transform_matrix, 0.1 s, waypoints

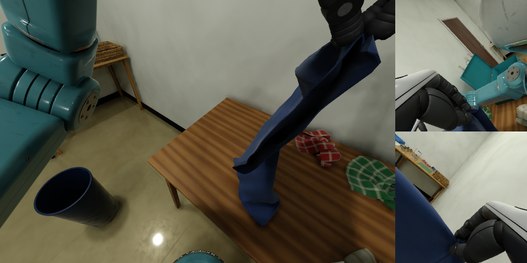R 557 -435 431, 30 17 -94, 83 44 34, 0, tips 15 37 124, 21 49 125, 4 50 125. L 273 -133 547, -10 -41 -91, 23 88 -42, 0, tips 14 -39 125, 21 -54 125, 5 -54 125. Base. Head -6 46. Camera 165 -8 562, 69 -7 -72, -10 -100 0
right matrix: -0.473 0.829 0.299 0.557 0.881 0.441 0.170 -0.435 0.009 0.344 -0.939 0.431; gripper: 0.000; thumb: 0.015 0.037 0.124; index: 0.021 0.049 0.125; middle: 0.004 0.050 0.125
left matrix: -0.969 0.226 -0.102 0.273 0.248 0.879 -0.407 -0.133 -0.002 -0.420 -0.908 0.547; gripper: 0.000; thumb: 0.014 -0.039 0.125; index: 0.021 -0.054 0.125; middle: 0.005 -0.054 0.125
base: 0.000 0.000 0.000
head: -0.099 0.800

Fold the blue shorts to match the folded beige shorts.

right matrix: -0.474 0.830 0.294 0.568 0.880 0.445 0.164 -0.426 0.005 0.336 -0.942 0.421; thumb: 0.019 0.067 0.111; index: 0.018 0.030 0.115; middle: 0.005 0.041 0.120
left matrix: -0.966 0.238 -0.104 0.284 0.260 0.879 -0.400 -0.124 -0.004 -0.414 -0.910 0.537; thumb: 0.019 -0.070 0.109; index: 0.019 -0.035 0.116; middle: 0.005 -0.044 0.120
head: -0.096 0.799
